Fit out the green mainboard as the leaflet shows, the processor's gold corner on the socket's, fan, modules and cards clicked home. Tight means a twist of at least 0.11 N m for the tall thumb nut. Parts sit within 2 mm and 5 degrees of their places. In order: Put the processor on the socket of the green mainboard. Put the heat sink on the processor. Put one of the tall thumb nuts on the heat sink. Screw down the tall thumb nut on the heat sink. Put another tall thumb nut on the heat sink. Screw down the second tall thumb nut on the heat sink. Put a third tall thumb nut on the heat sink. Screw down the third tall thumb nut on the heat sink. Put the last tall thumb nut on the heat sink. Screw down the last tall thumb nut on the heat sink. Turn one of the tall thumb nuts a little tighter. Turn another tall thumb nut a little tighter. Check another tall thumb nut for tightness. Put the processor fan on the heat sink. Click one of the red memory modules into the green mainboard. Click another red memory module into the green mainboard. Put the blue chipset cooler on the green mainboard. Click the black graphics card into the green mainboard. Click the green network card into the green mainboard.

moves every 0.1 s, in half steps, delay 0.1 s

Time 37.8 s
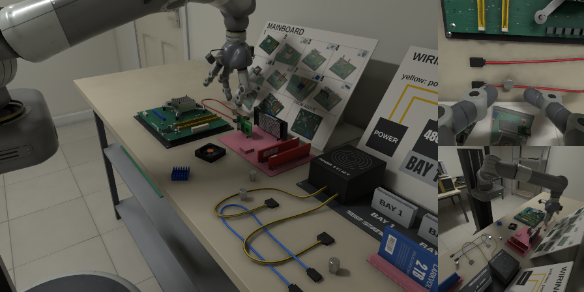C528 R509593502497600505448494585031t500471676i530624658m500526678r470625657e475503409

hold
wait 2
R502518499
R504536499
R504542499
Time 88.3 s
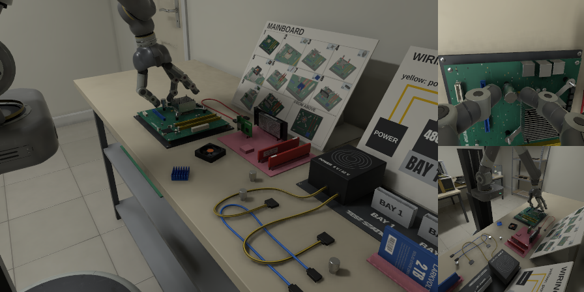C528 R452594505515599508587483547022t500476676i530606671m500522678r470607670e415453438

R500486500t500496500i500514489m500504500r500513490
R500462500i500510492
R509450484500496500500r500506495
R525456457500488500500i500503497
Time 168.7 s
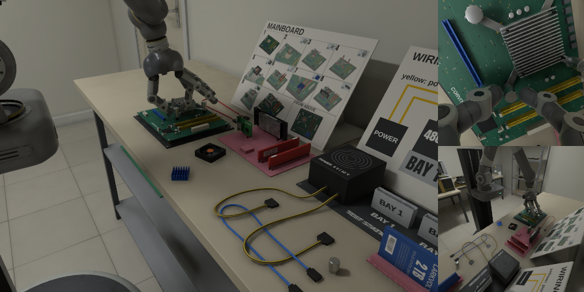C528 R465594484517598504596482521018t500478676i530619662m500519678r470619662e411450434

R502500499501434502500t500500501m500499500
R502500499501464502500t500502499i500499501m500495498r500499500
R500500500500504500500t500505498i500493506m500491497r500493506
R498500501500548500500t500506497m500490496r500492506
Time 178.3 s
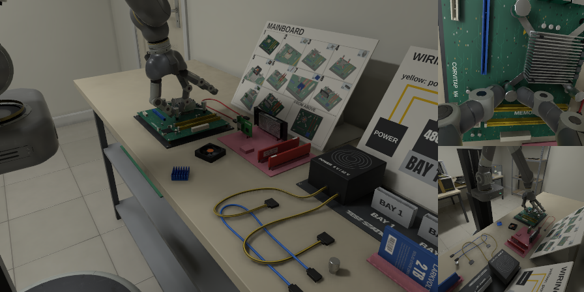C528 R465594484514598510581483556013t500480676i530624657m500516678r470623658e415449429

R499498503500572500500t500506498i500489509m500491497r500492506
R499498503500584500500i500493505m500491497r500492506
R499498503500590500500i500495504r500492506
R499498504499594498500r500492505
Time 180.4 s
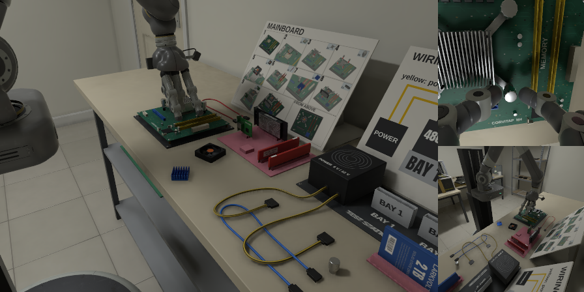C528 R465593484508599485546483413021t500476675i530606672m500520678r470597675e408455448

Ri500513490r500516490
R500498500t500497500m500504500r500514490
R500476500t500496500m500504500r500512490
R503450497r500509492
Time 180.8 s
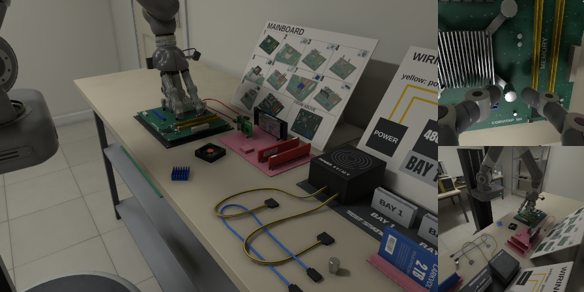C528 R465593484508598485546483413026t500475676i530614666m500524678r470617664e408455448

R513440472i500506495r500506495
R527448446
R543470419501498502500
R552490403i500505496
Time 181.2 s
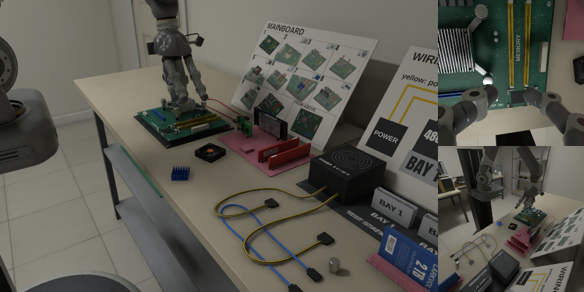C528 R469581476509599486546483413031t500472676i530616665m500526678r470625657e405450439

R555500393503500501500i500505496
R555500393503500501500i500505496
R555498393501498502500i500505496
R554500396501498502500i500505495
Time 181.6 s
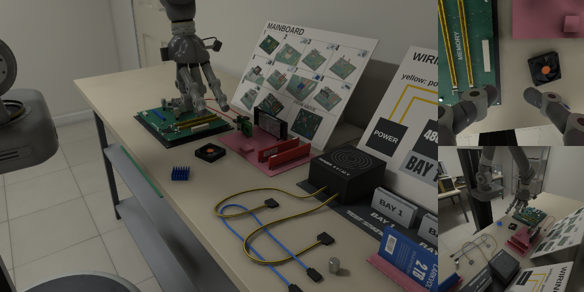C528 R482580452507599488547486413031t500472676i530620661m500526678r470625657e409447429

R554500396i500504496
R555500393502500499500i500504496
R556500395502498499500
R555500393
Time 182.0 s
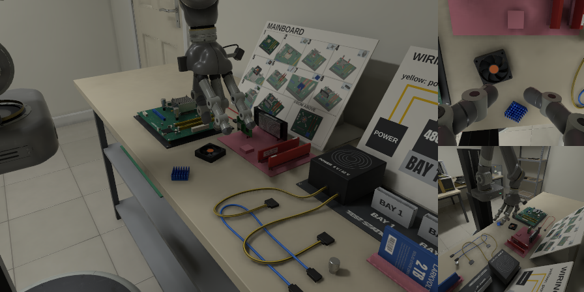C528 R494581429507599489548487413031t500472676i530621660m500526678r470625657e415448424

R555500393501500502500
R556500395503500501500
R556500395502498499500
R553498394i500505496
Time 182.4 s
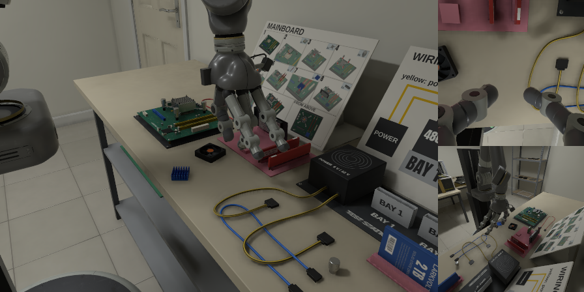C528 R507581405505599491550490414031t500472676i530621660m500526678r470625657e424450418

R555498393502500499500
R556500395502498499500
R556500395i500501499
R556500395500500500500
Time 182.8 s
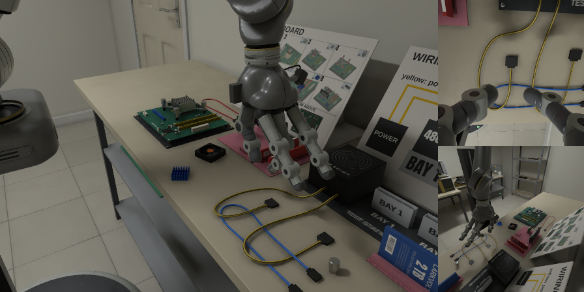C528 R519581381505600492551491414031t500472676i530625656m500526678r470625657e436455411

R554500396503500501500
R555500393503498501500
R555500393
R552502396501498497500
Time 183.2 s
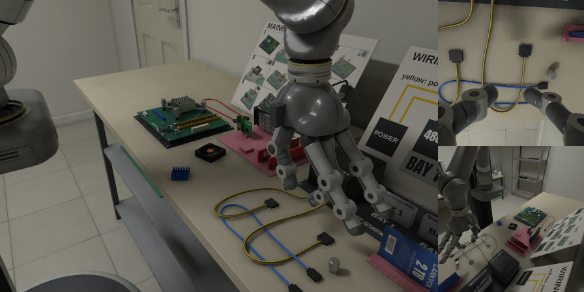C528 R532580357503600494552493415031t500472676i530625656m500526678r470625657e449465400

R541522419
R527544446500500500500
R516556475
R506554494499500498500
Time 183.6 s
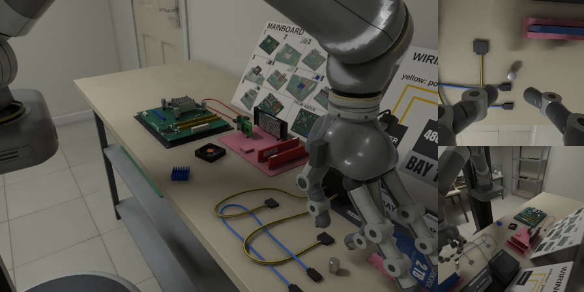C528 R540587341502600495552495415031t500472676i530625656m500526678r470625657e459476389

R498532501
hold
hold
hold
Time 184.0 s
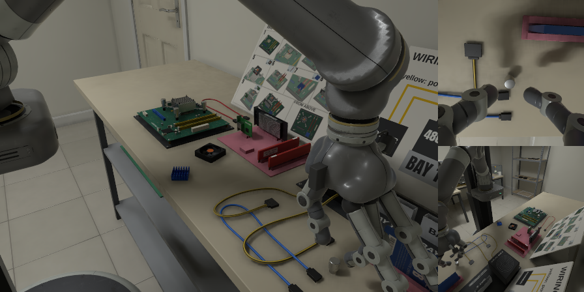C528 R540593341503600495552494415031t500472676i530625657m500526678r470625657e461480388

hold
R503518501
R503536501
R502542499
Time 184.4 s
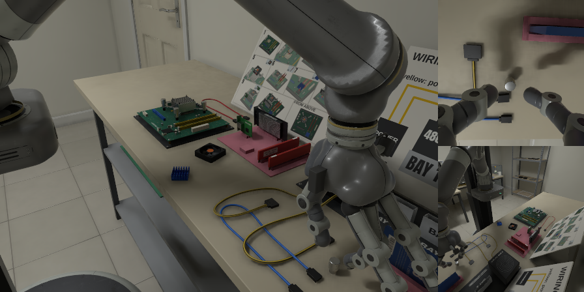C528 R541596341503600495552494415031t500472676i530625657m500526678r470625657e462480388

R500534500t500503500m500495500
R500518500t500511500m500488500
R500506500t500511500m500488500
Rt500510500m500494499
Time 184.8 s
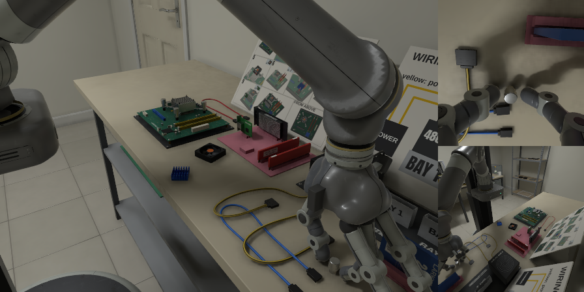C528 R541602341503600495552494415020t500476676i530625657m500520679r470625657e464484387

Rt500505500m500496499
Rt500501499i500499501m500495498
Rt500502498i500495505m500490496r500496503
Ri500493506r500492507
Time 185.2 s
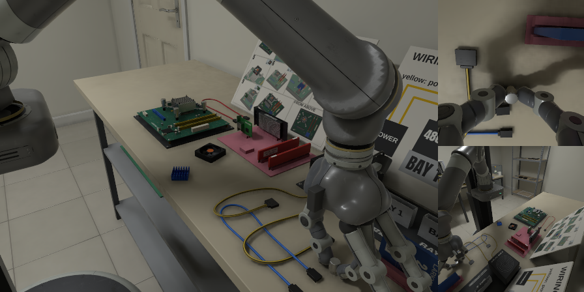C528 R541602341503600495552494415013t500481676i530625657m500517678r470625657e464484387

Rt500504498i500492507m500491497r500492507
Ri500492506r500492506
R500496500t500505499i500495504m500493498r500493505
R500476500i500496503
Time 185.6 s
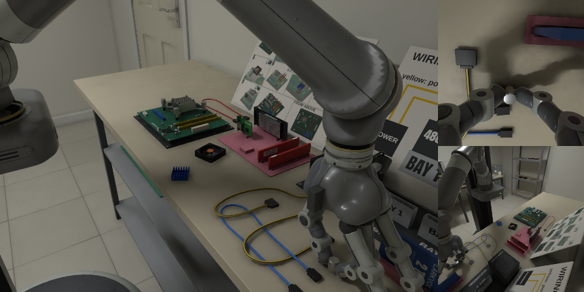C528 R541602341503600495552494415011t500480675i530614666m500515678r470615665e464484387

R500450500i500496503r500493504
R497422503i500498501r500493505
R494406513500498500500r500493504
R483418542500490500500r500494503
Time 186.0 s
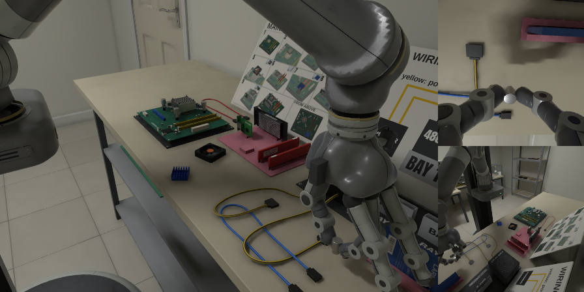C528 R541589342504600495553494415011t500480676i530610669m500515678r470608670e461479389

R472442576501480502500i500497502r500497501
R465470598499474503500i500495503r500496502
R461490605499472503500
R460500608501470502500
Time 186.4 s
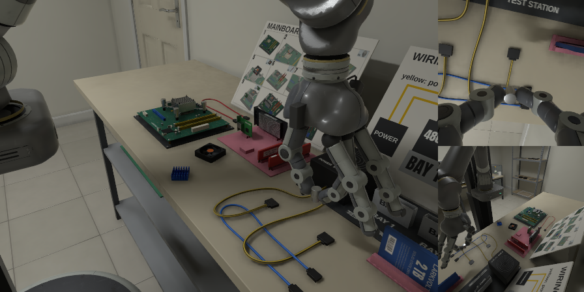C528 R534578359505600495565493425011t500480676i530607670m500515678r470602673e451467396

R460500608501472502500t500505498i500497502
R458500609501472502500
R458500609500472500500
R458500609500472500500
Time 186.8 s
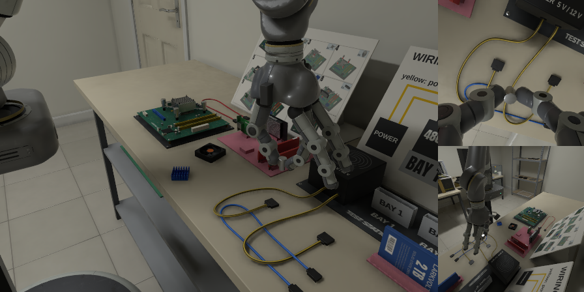C528 R525578383506600496581493441011t500481676i530604672m500515678r470601674e440458405

R460500608501470502500
R460500608501470502500
R459500606501472502500
R459500606501472502500
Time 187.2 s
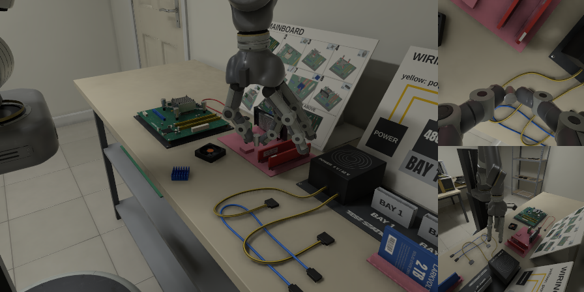C528 R515578407506600497592493461011t500481676i530604673m500515678r470600674e431453411

R460500608501472502500
R460500608501472502500
R459498606502472499500
R458500607503472501500
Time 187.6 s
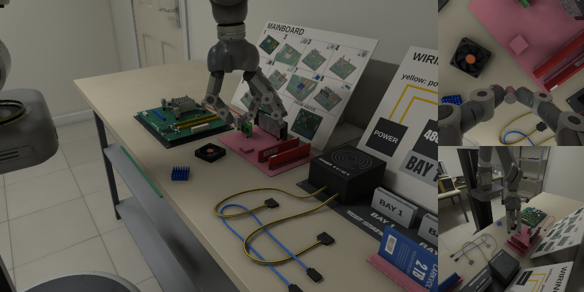C528 R506578432506600499598493482011t500481676i530604673m500515678r470600674e425450416

R460500608501472502500
R462500607500472500500
R459500606500472500500
R459498606502470499500
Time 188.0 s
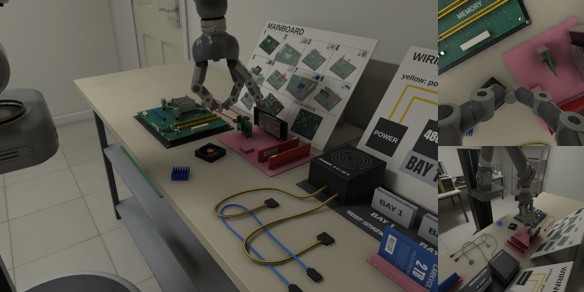C528 R497578456506600500600494504011t500481676i530604673m500515678r470600674e421450422

R460500608503470501500
R460500608501472502500
R459500606500472500500
R459500606500472500500
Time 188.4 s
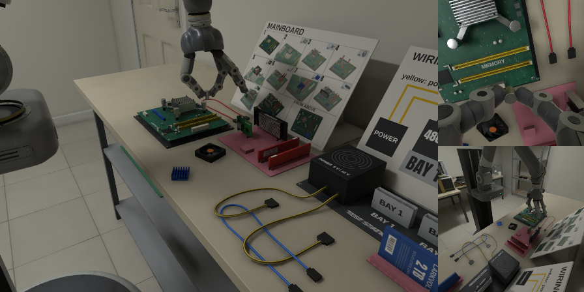C528 R488578480506600501596494526011t500481676i530604673m500515678r470600674e420451429

R459500606502472499500
R460500608502472499500
R461502605500472500500
R464512594501474502500
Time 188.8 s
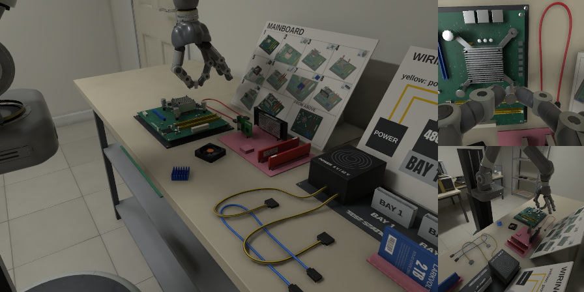C528 R478578504506600503588494547011t500481676i530604673m500515678r470600674e420455438

R472524576503480501500
R483536542502488499500e518522526
R494544513
R502530499
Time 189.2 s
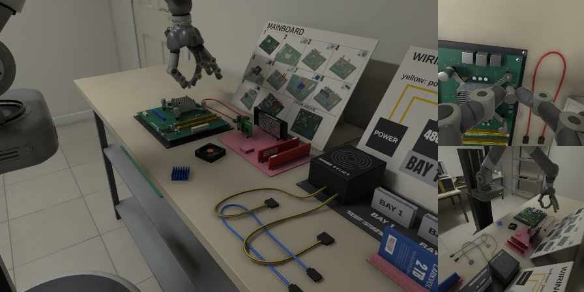C528 R473585518505600503581494558011t500481676i530604673m500515678r470600674e423460447

hold
hold
hold
hold
